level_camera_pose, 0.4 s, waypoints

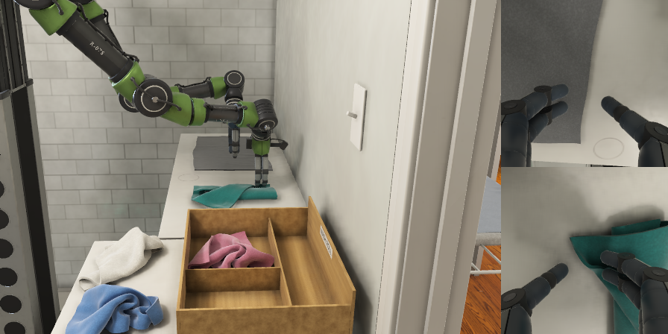R 38 568 1549, 0 100 0, 7 0 -100, 38, tips 0 -28 145, 12 27 147, -12 28 146. L -49 530 1722, 0 100 0, 7 0 -100, 38, tips 0 29 145, 12 -27 146, -12 -27 146. Base. Camera 602, 0 32 95, 100 -1 0
R509642637500600500507500400038t500500500i500500500m500500500 L488633681500600500507500400038t500500500i500500500m500500500 B500500500

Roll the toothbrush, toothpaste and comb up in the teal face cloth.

R505631626500600500507500400040t500499500i500501500
